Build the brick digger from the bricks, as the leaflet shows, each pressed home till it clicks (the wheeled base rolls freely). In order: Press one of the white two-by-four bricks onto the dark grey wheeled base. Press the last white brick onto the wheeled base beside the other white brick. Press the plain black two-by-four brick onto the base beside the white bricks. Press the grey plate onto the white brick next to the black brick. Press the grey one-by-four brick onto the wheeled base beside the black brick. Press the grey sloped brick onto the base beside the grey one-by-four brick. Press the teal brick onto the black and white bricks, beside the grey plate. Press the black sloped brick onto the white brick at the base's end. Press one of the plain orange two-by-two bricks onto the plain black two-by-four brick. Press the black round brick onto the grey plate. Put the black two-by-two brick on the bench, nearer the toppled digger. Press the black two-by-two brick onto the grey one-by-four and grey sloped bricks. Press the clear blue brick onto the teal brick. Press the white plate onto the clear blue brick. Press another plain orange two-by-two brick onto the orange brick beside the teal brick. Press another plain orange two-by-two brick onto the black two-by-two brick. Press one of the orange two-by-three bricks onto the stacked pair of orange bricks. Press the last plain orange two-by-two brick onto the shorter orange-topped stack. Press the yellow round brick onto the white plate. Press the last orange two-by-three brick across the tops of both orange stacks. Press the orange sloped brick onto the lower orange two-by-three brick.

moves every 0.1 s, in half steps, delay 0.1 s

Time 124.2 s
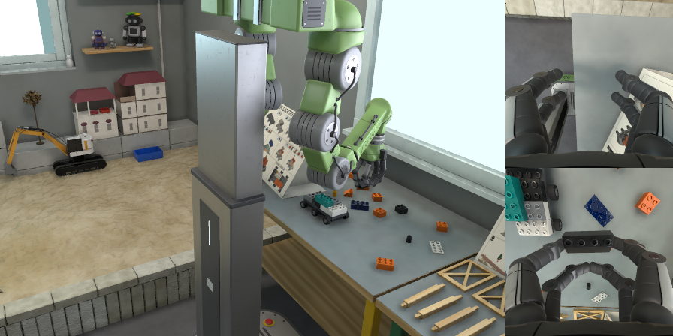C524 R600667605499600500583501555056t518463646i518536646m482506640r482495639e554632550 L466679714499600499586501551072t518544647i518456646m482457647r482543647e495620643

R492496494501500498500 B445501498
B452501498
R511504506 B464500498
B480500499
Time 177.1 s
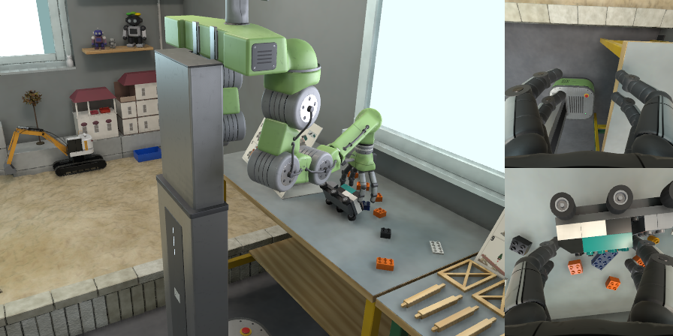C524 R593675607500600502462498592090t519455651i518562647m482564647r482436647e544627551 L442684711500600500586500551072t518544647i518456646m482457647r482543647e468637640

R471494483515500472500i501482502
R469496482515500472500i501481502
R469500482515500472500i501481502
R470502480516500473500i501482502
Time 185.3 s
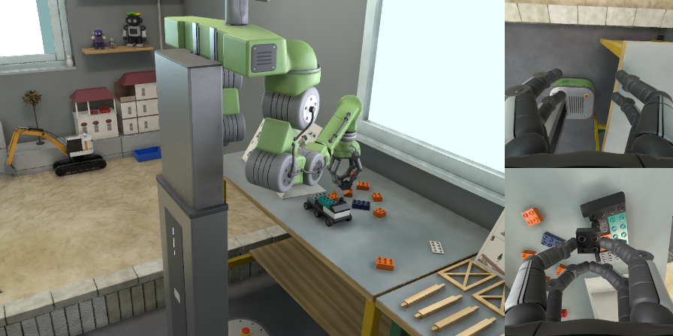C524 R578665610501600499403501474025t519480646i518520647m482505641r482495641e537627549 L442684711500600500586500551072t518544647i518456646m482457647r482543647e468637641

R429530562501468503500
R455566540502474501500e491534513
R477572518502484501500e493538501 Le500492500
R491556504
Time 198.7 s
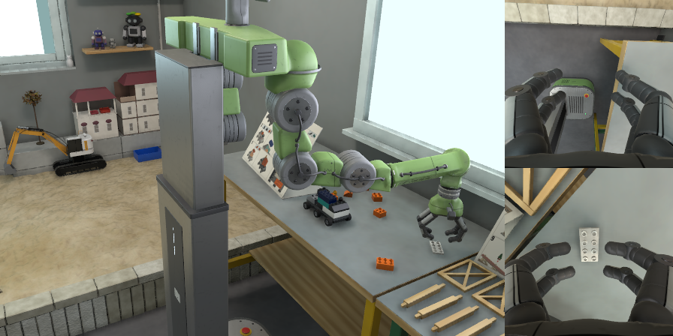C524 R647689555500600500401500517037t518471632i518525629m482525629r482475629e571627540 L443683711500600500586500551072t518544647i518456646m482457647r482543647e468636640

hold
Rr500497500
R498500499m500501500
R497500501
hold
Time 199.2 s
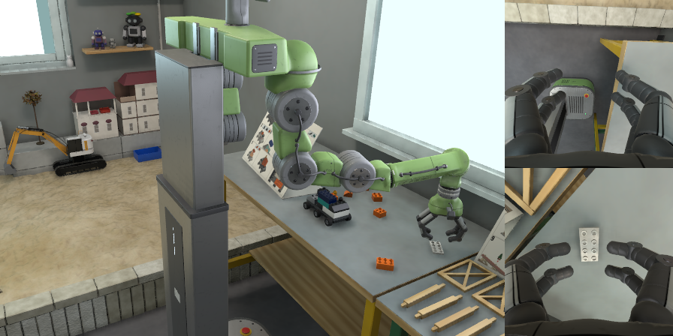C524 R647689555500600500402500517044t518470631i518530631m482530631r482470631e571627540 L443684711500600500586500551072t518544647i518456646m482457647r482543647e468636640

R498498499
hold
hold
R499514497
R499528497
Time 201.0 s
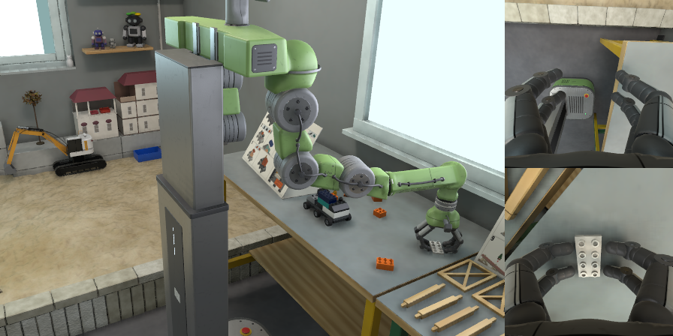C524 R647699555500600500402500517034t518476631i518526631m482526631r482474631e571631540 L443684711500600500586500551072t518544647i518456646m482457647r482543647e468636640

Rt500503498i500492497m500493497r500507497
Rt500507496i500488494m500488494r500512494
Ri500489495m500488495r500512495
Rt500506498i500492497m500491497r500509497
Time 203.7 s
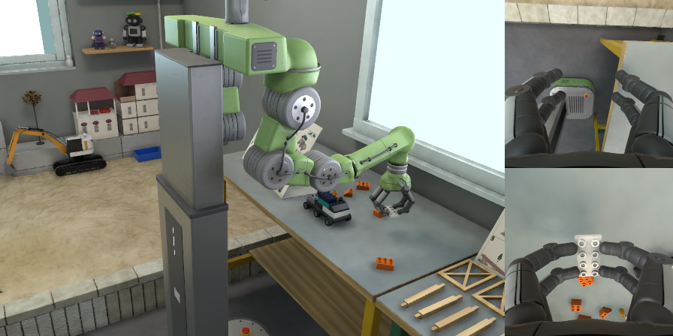C524 R613680583501600500401501485025t518479630i518521630m482521630r482479629e547629544 L442684711500600500586500551072t518544647i518456646m482457647r482543647e468636640

R390464556499480502500e457502496
R385468553501478503500e461506493 Le500498500
R383472548500478504500e463502492
R387478540500476504500e468496488
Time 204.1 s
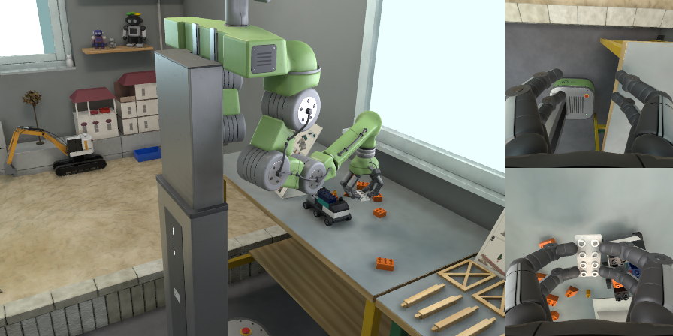C524 R590673595502600500404502470025t518479630i518521630m482521630r482479629e537631542 L442684711500600500586500551072t518544647i518456646m482457647r482543647e468636641

R396488532501476503500e472500485
R423506514501480503500e479514484 Le500500500
R454520501501488503500
R479518496501494503500
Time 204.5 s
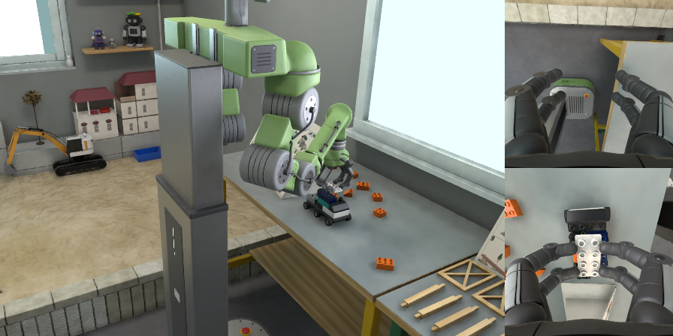C524 R570671602501600500410501456025t518479630i518521630m482521630r482479629e530632539 L442684711500600500586500551072t518544647i518456646m482457647r482543647e468636640

hold
hold
hold
R498504499499500502500
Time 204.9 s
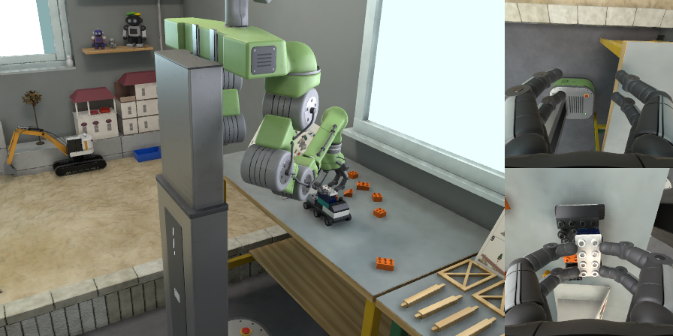C524 R567673602500600500412500453025t518479630i518521630m482521630r482479629e529634538 L443684711500600500586500551072t518544647i518456646m482457647r482543647e468636640

R498510499
R500510500
R501506498
R499504497
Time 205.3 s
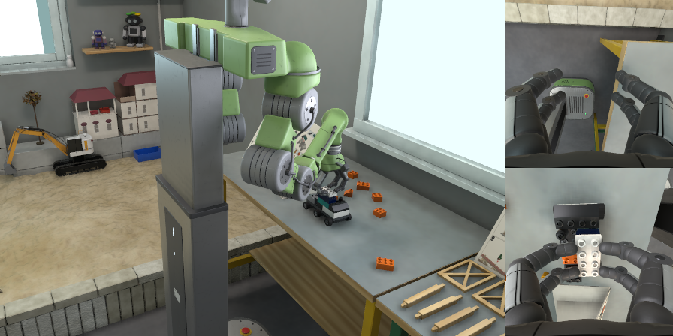C524 R567675602500600500412499453025t518479630i518521630m482521630r482479629e530634539 L442684711500600500586500551072t518544647i518456646m482457647r482543647e468636640

R499506497
R497514496
R497524494498500499500
R497532492
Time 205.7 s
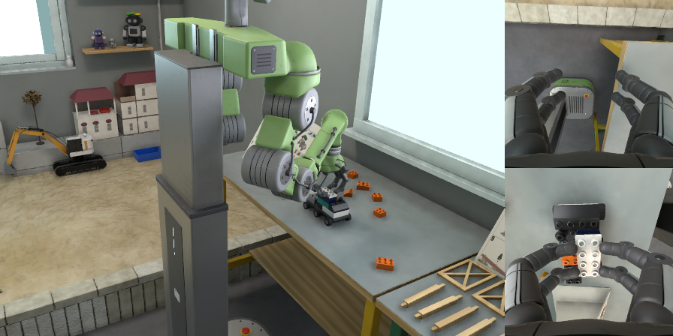C524 R567675602500600500412500453026t518479630i518521629m482521630r482479629e529635538 L442684711500600500586500551072t518544647i518456646m482457647r482543647e468636640

R496538491
R496532491499500502500
hold
hold
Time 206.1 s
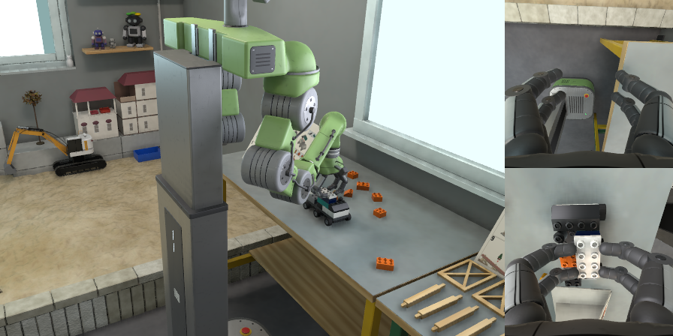C524 R567677602501600501412501453026t518478629i518520628m482520628r482478627e529637538 L442684711500600500586500551072t518544647i518456646m482457647r482543647e468636640

hold
hold
hold
hold
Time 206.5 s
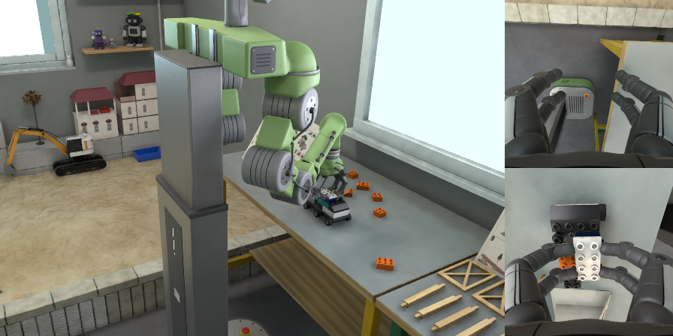C524 R567678602501600500412501453026t518478628i518520628m482520628r482478628e529637538 L442684711500600500586500551072t518544647i518456646m482457647r482543647e468636640

R498510495t500506499i500493498m500492498r500509498
R499500497t500502499i500497499m500497499r500503499
R500500500t500499500i500501500m500501500r500499500
Rt500498500
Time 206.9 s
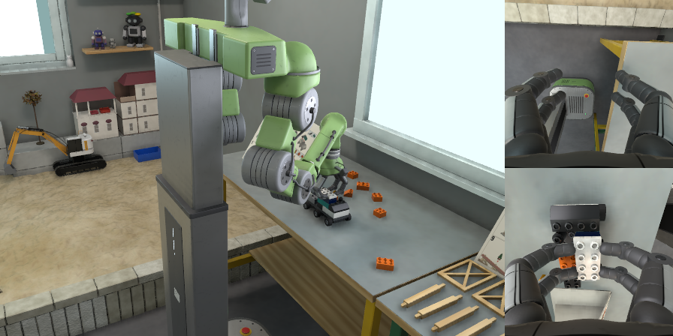C524 R567678602500600500412500453027t518478629i518521628m482520628r482478628e529637538 L442684711500600500586500551072t518544647i518456646m482457647r482543647e468636640

Rt500498500i500501500m500501500r500498500
R499500497t500497500i500502500m500502500r500498500
Rr500498500
Ri500502500m500502500
Ri500502501m500502501r500499501
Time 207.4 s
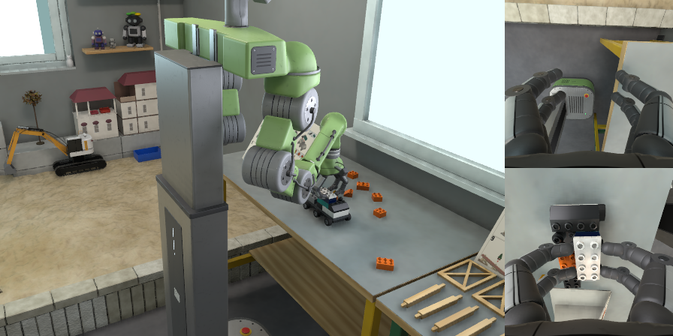C524 R566678602500600499412500453033t518474629i518524628m482523629r482475628e529637538 L442684711500600500586500551072t518544647i518456646m482457647r482543647e468636640

Rt500499501i500503501m500503501
R499496497i500503502m500503502r500498502
R499478497t500499501m500503501
R501458498t500499501i500502501
R501448498
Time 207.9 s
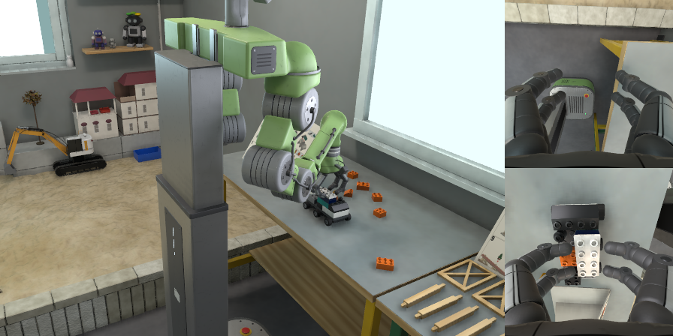C524 R566675602500600500412500453038t518472630i518527630m482527630r482473630e529636538 L442684711500600500586500551072t518544647i518456646m482457647r482543647e468636640

R499452497
R499472497
hold
hold
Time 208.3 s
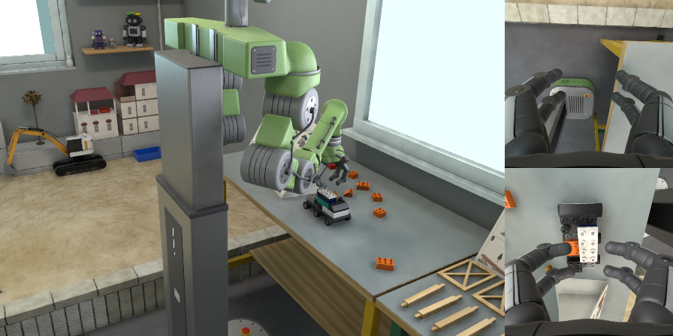C524 R566667602500600500412500453040t518472631i518528630m482528630r482473630e530630539 L442684711500600500586500551072t518544647i518456646m482457647r482543647e468636640

hold
R499498497
hold
Rt500495506i500506506m500506506r500494506
Rt500481514i500520514m500520514r500480514
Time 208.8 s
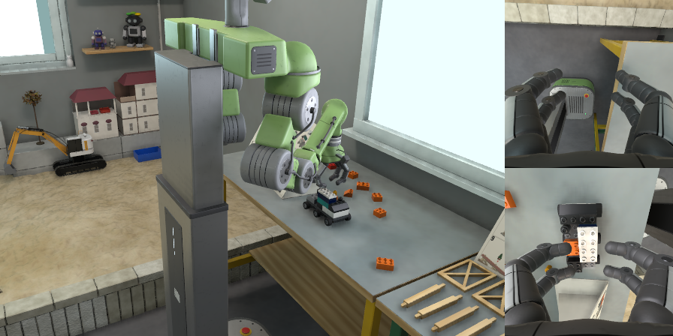C524 R566667602500600499412500453040t518472631i518528631m482528630r482472631e530629539 L442684711500600500586500551072t518544647i518456646m482457647r482543647e468636640

Rt500470516i500535516m500535516r500464516
Rt500464510i500538510m500538510r500461510
Rt500473503r500474503
Rt500484499i500513499m500513499r500488499
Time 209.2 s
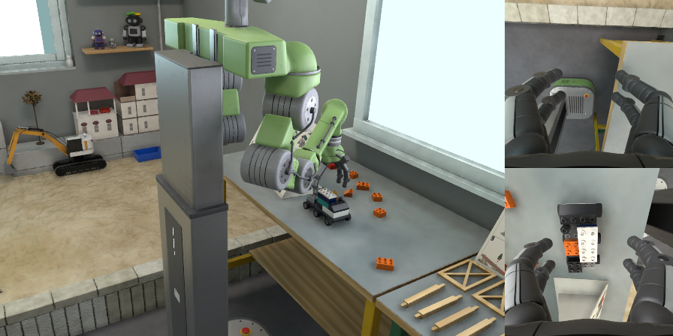C524 R566667602500600499412500453114t518436648i518567648m482567647r482433648e530629539 L442684711500600500586500551072t518544647i518456646m482457647r482543647e468636640

hold
hold
R505486498500512500500t500504500i500497500m500497500r500502500
R516474499500526500500t500510500i500492500m500491500r500508500
R541476503500550500500t500512500i500488500m500487500r500512500
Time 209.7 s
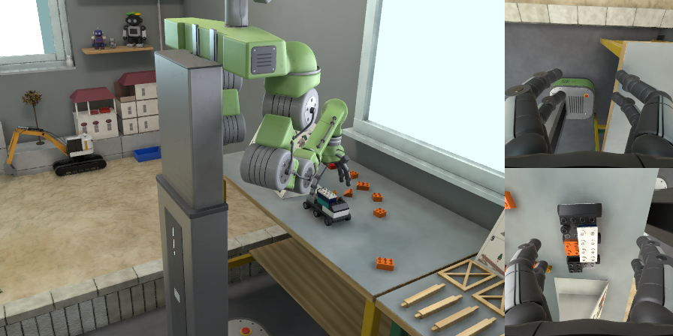C524 R567666602500600499410500456126t518427647i518573647m482573646r482427647e530629540 L442684711500600500586500551072t518544647i518456646m482457647r482543647e468636640

R571490507500570500500t500510500i500489500m500488500r500511500
R598506510500580500500t500507500i500489500m500488500r500511500
R613518513501580498500t500505500i500489500m500488500r500511500
R617528513501578498500t500505500i500489500m500488500r500511500e563510544
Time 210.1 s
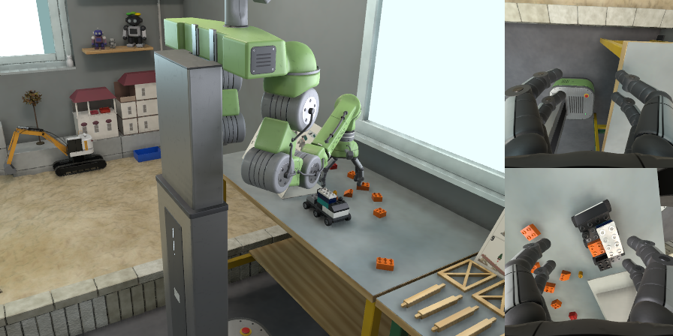C524 R580664604499600499400499499103t518441647i518559647m482558647r482441647e537628547 L442684711500600500586500551072t518544647i518456646m482457647r482543647e468636640

R615534512501574498500t500506500i500489500m500488500r500511500e564500538 Le500496500
R613544513502574496500t500507500i500489500m500488500r500511500
R606552512502574496500t500508500i500489500m500488500r500511500
R592560509502572496500t500508500i500489500m500495500r500511500
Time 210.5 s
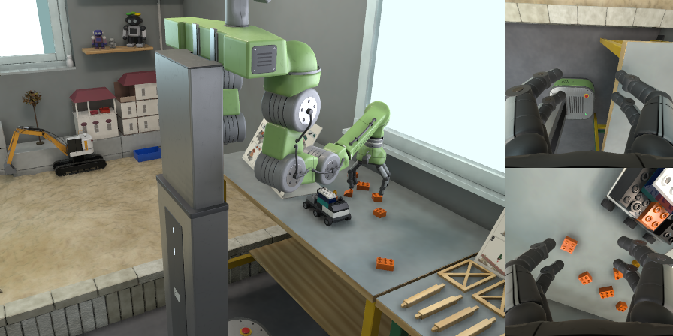C524 R604671607499600499414499551082t518448647i518546647m482544647r482454647e551630556 L443684711500600500586500551072t518544647i518456646m482457647r482543647e468636640

R571566507503566495500t500509500i500495500m500495500r500505500e537524515
R539562502503544495500t500509500i500495500r500505500
R513548500504520497500t500509500
R501526498t500501499i500494499m500495499r500506499
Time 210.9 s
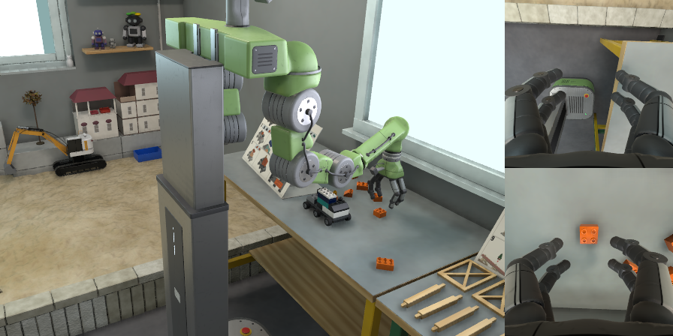C524 R619684609499600499445501583063t518458647i518537647m482536647r482463647e561635561 L443684711500600500586500551072t518544647i518456646m482457647r482543647e468636640

Rt500506499i500487498m500488498r500513498
Rt500502500i500498500m500498500r500502500
Rt500503500i500504500m500503500r500496500
R499502497i500507501m500507501r500493501
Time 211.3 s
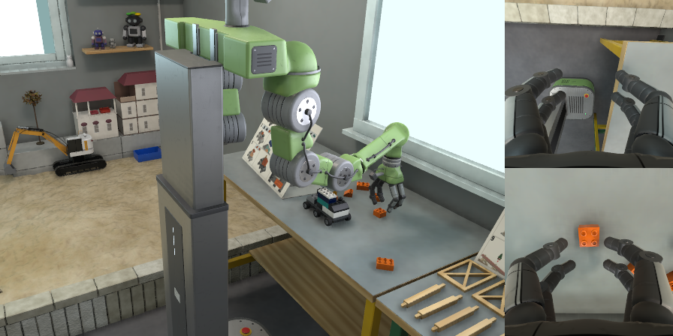C524 R619688609500600500447500585047t518465646i518528646m482528646r482472646e561637560 L442684711500600500586500551072t518544647i518456646m482457647r482543647e468636640

R498512499
R498522499
R498524499
R499522497
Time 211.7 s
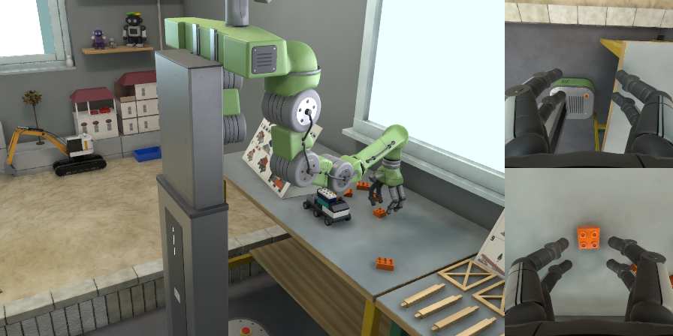C524 R619690609500600500447500585053t518465646i518535647m482535646r482466647e561638560 L442684711500600500586500551072t518544647i518456646m482457647r482543647e468636640

R499514497
R499508497
hold
hold
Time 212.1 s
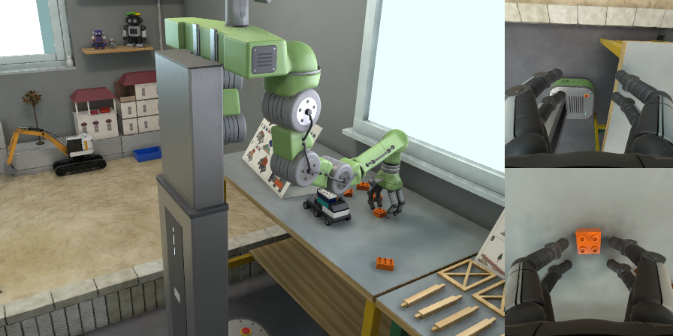C524 R619694609500600500447500585053t518465646i518535647m482535646r482465647e560639560 L443684711500600500586500551072t518544647i518456646m482457647r482543647e468636640

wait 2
Rt500503500i500497500m500497500r500503500
Rt500508500i500491500m500492500r500509500
Rt500512500i500488500m500488500r500512500
Rt500512500i500488500m500488500r500512500
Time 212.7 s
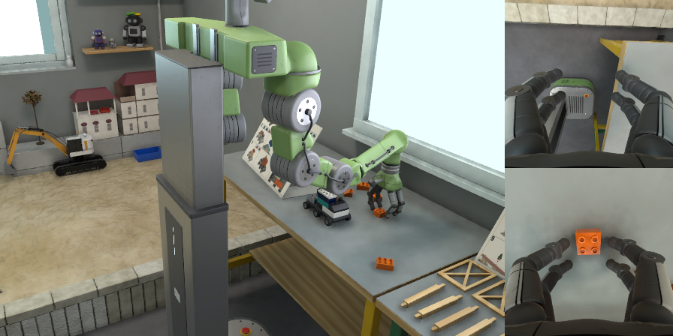C524 R619694609500600500447500584048t518468647i518532647m482533647r482468647e560639560 L443684711500600500586500551072t518544647i518456646m482457647r482543647e468636640

Rt500512500i500488500m500488500r500513500
Rt500512500i500488500m500488500r500512500
Rt500505498i500492497m500494498r500506497
Rt500514493i500477490m500483492r500517491
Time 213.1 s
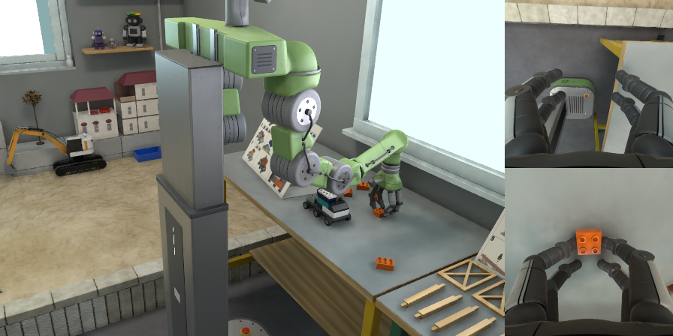C524 R619694609500600500447500584027t518479648i518523648m482518647r482483647e560639560 L442684711500600500586500551072t518544647i518456646m482457647r482543647e468636640

Rt500523487i500464480m500473484r500527483
Rt500527487i500462479m500473484r500527484
Rt500529487i500461479m500479488r500521488
hold
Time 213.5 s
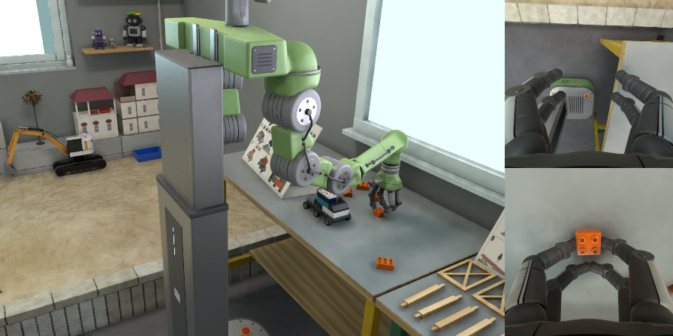C524 R619694609500600500447500584025t518480646i518521646m482506641r482496640e560639560 L442684711500600500586500551072t518544647i518456646m482457647r482543647e468636640

Rt500528487r500520489
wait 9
R499496497
R492482498
R480466499500502500500
R455452499
R432444501500504500500
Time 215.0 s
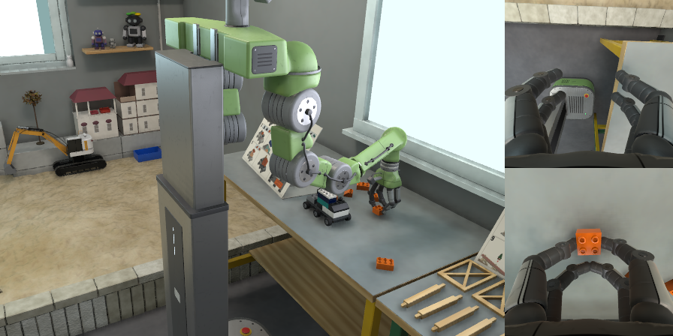C524 R618690609500600500447500585025t518480646i518521646m482506641r482496641e559639560 L443684711500600500586500551072t518544647i518456646m482457647r482543647e468636640

R413440502500504500500
R404440502499504502500
R402442503499504502500
R401444505499506502500
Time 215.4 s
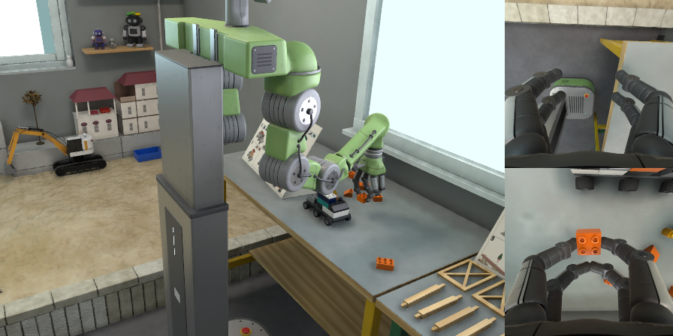C524 R601679610501600501449500586025t518480646i518521646m482506641r482496641e549637556 L442684711500600500586500551072t518544647i518456646m482457647r482543647e468636640

R403452504
R413462502498504504500
R435482500498504504500
R460498499
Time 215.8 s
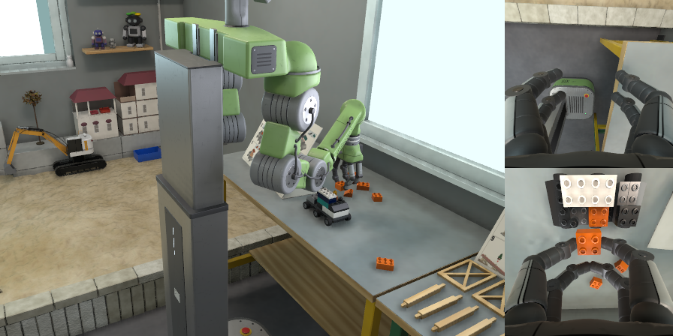C524 R582668611501600501452500588025t518480646i518521646m482506641r482496641e540633552 L442684711500600500586500551072t518544647i518456646m482457647r482543647e468636640

R480504499
hold
hold
hold
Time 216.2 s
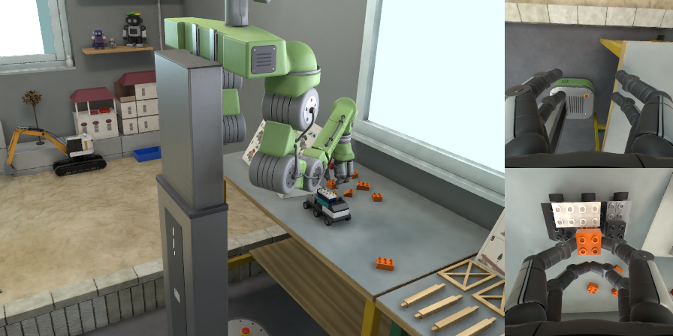C524 R576668611500600500453500588025t518480646i518521646m482506641r482496641e538633551 L443684711500600500586500551072t518544647i518456646m482457647r482543647e468636640

R499502497
R499506497
R499518497e497508496
R499528497e495508493
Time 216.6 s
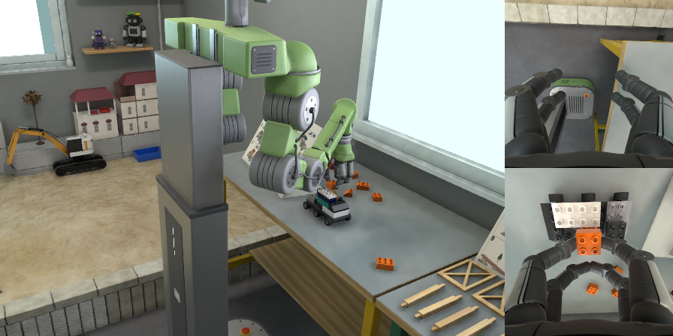C524 R576669611500600500453500588025t518480646i518521646m482506641r482496641e538634551 L442684711500600500586500551072t518544647i518456646m482457647r482543647e468636640

R499528497
R499518497
R499508497
R497506496e499500497
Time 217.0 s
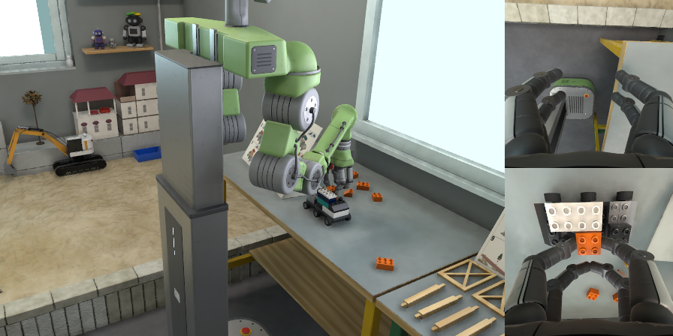C524 R576674611500600500453500588025t518480646i518521646m482506641r482496641e537636550 L443684711500600500586500551072t518544647i518456646m482457647r482543647e468636640

R499504497e499496497
R499506497e497494496 Le500500500
R499510497
R497514496
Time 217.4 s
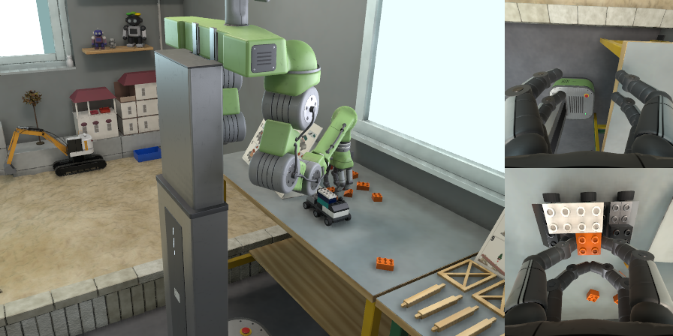C524 R576676611500600500453500588025t518480646i518521646m482506641r482496641e537635549 L442684711500600500586500551072t518544647i518456646m482457647r482543647e468635640

R498520495
R497522494
R497518494
hold
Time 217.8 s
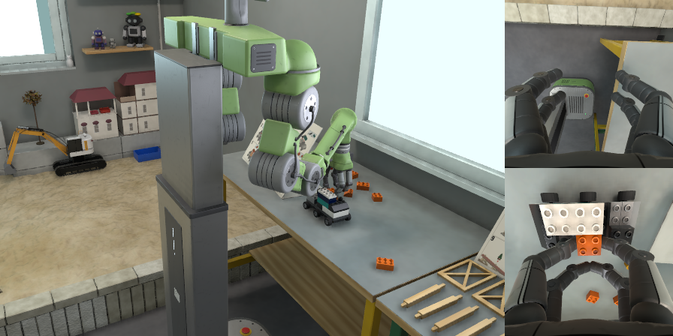C524 R576677611500600500453500588024t518480646i518521646m482506641r482496641e537636549 L442684711500600500586500551072t518544647i518456646m482457647r482543647e468635640

hold
hold
R498508495t500514495i500478492m500489495r500511495
R499500497t500499500i500499500m500499500r500501500
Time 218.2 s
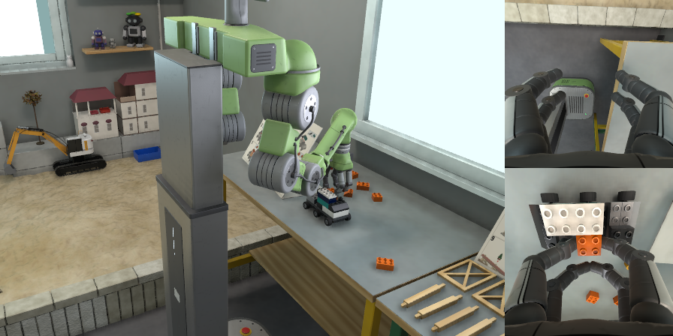C524 R576677611500600500453500588024t518480646i518521646m482506641r482496641e537636549 L442684711500600500586500551072t518544647i518456646m482457647r482543647e468636640

R499500497i500501500m500501500r500499500
R499500497t500499500i500501500m500501500r500499500
R499498497t500499500i500501500m500501500r500498500
R498494499t500498500i500502500m500502500r500498500
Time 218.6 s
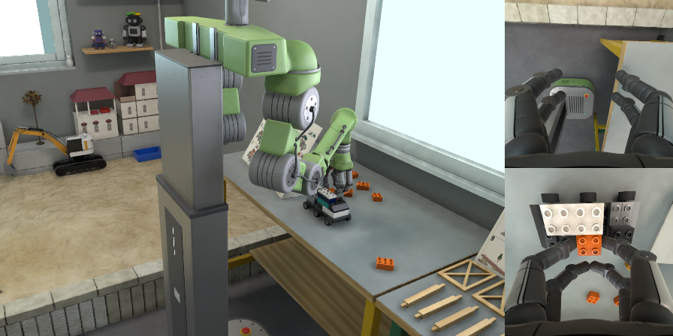C524 R576677611499600500453500588029t518478646i518524647m482509642r482494642e537636549 L443684711500600500586500551072t518544647i518456646m482457647r482543647e468636640

R498480499t500491500i500508500m500514502r500484503
R501466498501498498500t500485500i500513500m500522504r500476504
R508466502500486500500t500489500i500509500m500521504r500477504
R521480511500470500500t500496500m500515502r500484502
